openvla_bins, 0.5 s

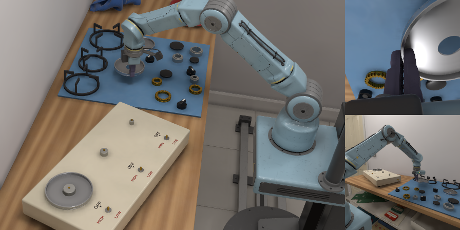R -148 -154 2017, -11 76 64, -24 -65 73, 2. Base. Camera 1252, 9 -76 -64

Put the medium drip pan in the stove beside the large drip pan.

116 165 40 128 128 128 0 128 128 128
